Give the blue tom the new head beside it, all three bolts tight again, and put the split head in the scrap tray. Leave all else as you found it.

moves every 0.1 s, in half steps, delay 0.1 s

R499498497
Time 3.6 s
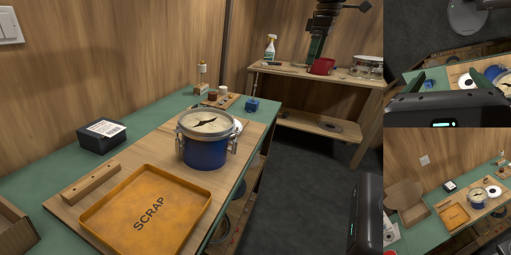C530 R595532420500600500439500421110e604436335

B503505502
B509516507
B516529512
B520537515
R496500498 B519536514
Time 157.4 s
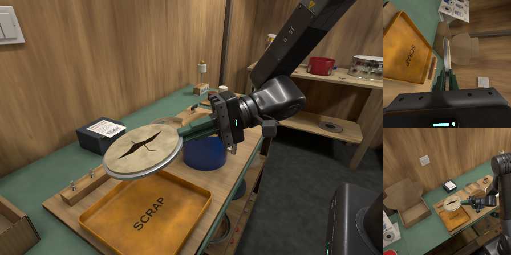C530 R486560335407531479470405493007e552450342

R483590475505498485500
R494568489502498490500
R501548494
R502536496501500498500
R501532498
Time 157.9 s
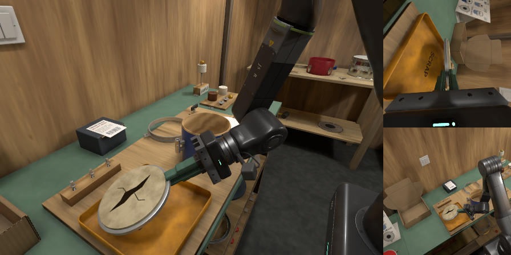C530 R483580330411541478460409490007e538463350

R501528498
R503516499
hold
hold
hold
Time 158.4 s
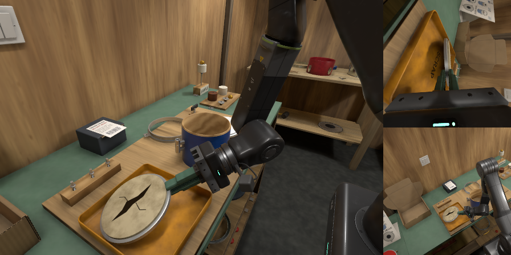C530 R483585330411541478460409490007e535468353

R500500500500500500515
hold
hold
R501498498501500498500
hold
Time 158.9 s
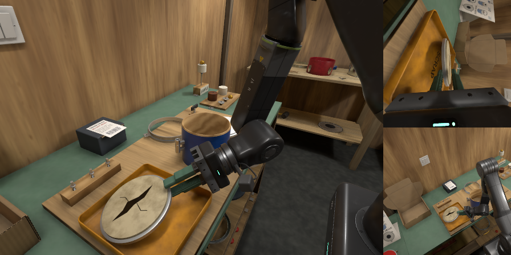C530 R483586330411541478460409490022e535468353

hold
R503500499
hold
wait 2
R501502498501500492500
R501506498505500485500
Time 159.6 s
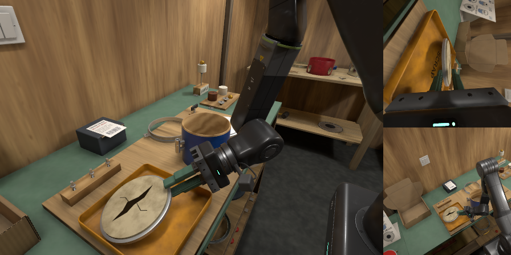C530 R483586330412542478459409490022e535466352

R501512498505500483500
R500518500503500482500
R503520499504500480500
R503518499506500481500
R503518499506500481500
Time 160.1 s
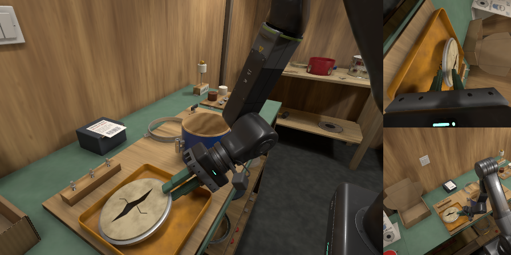C530 R483590330420556480445417486022e535462346

R504518500504500480500
R504518500503500482500
R504518500505500483500
R505518498506500481500
R504516500505500483500
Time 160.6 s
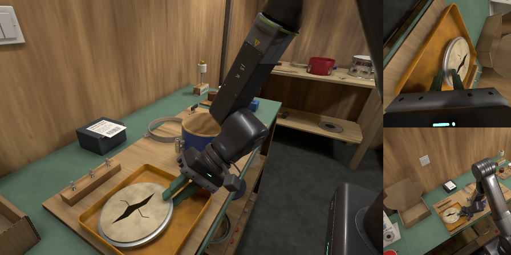C530 R483596330433572483430430482022e534459338

R508510501503502488500
R516502503
R521498502500500500500
R520498504
hold
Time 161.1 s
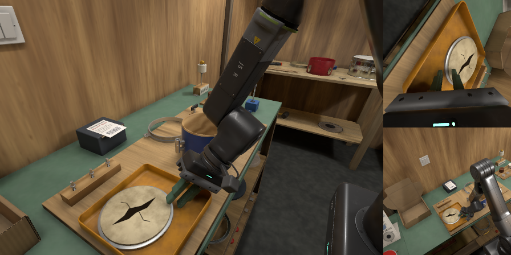C530 R487598331438577485426436482022e534459337

R504498500
hold
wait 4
R502500501
hold
hold
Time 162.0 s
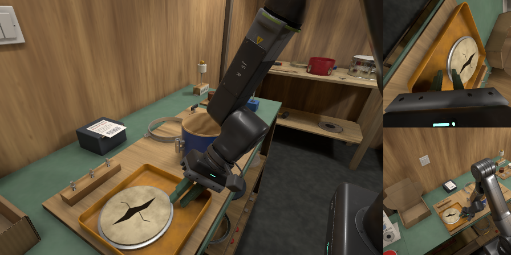C530 R488598331437577485426436482022e535459338

hold
R504486500
R506472501
R509466500
R508464501500500500493
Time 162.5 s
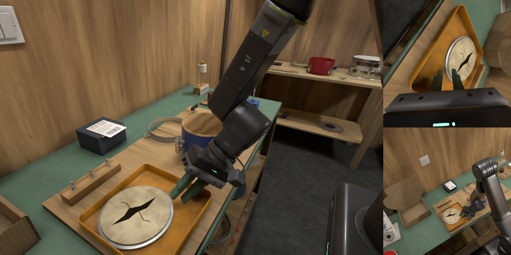C530 R488593331437576485426435482022e539454334

R508446506502506501500
R510424513503510503500
R516406522502514505500
R524398534502518505500
R537402546501520507500
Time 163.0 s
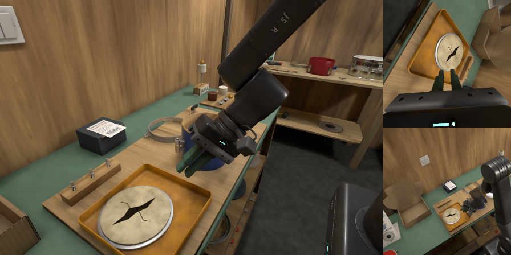C530 R492571337434575492426433488015e560440320

R546412559501520507500
R556426572504518506500
R562440579504518506500
R567454586502520505500
R570466589502520505500
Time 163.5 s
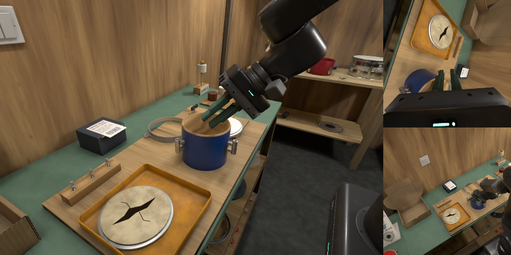C530 R508552357429570506430429500015e583434310

R574482591502518505500
R575494594502518505500
R572506595504518506500
R573516593504518506500
R572530590502518505500
